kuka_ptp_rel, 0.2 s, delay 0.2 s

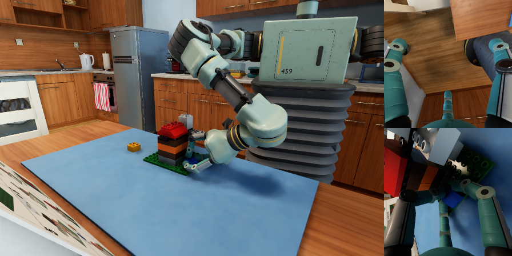R joints 92 17 -128 93 -142 136 129, 437 -280 783, -19 -80 -57, 15 55 -82, 23, tips 0 -13 141, 22 1 145, -22 2 144. L joints 112 50 -96 95 -118 124 -87, 497 302 1009, 0 0 -100, 0 -100 0, 142, tips 0 82 147, 71 -41 147, -71 -41 147. Torso joints 275. Base. Camera 945 -98 1050, -90 -32 -31, -34 94 0

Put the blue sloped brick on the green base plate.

R: PTP_REL {A1 0.48, A2 0.05, A3 -0.01, A4 0.26, A5 0.19, A6 0.19, A7 -0.21}
R: GRIP(40.9)
R: SET_thumb({thumb_x 0.0, thumb_y -8.7, thumb_z 2.8})
R: SET_index({index_x 3.2, index_y 9.4, index_z 1.0})
R: SET_middle({middle_x -3.8, middle_y 8.3, middle_z 1.1})
